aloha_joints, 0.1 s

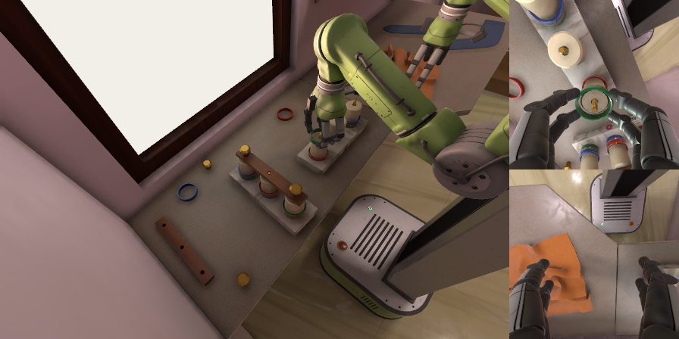R joints 2 -61 50 124 120 148 28, 232 -202 138, 0 0 -100, 0 100 0, 126, tips 18 -74 147, 18 74 147, -18 74 147, -18 -74 147. L joints -5 -37 44 108 115 154 91, 328 177 109, 0 0 -100, -87 49 0, 41, tips 19 29 146, 18 -28 146, -18 -28 146, -18 28 146. Torso joints 774. Base. Camera 111 602 603, 45 -37 -81, -72 -69 -9
[-0.089, -0.646, 0.775, 1.882, 2.003, 2.682, 1.583, 0.32, 0.019, 0.029, 0.146, 0.018, -0.028, 0.146, -0.018, -0.028, 0.146, -0.018, 0.028, 0.146, 0.031, -1.061, 0.867, 2.158, 2.096, 2.578, 0.494, 1.00, 0.018, -0.074, 0.147, 0.018, 0.074, 0.147, -0.018, 0.074, 0.147, -0.018, -0.074, 0.147, 0.774, 0.000, 0.000, 0.000]

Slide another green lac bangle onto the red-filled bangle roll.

[-0.083, -0.616, 0.684, 1.878, 2.135, 2.532, 1.705, 0.20, 0.019, 0.019, 0.144, 0.018, -0.013, 0.142, -0.018, -0.014, 0.142, -0.018, 0.013, 0.142, 0.031, -1.064, 0.873, 2.157, 2.092, 2.582, 0.491, 1.00, 0.018, -0.074, 0.147, 0.018, 0.074, 0.147, -0.018, 0.074, 0.147, -0.018, -0.074, 0.147, 0.773, 0.000, 0.000, 0.000]
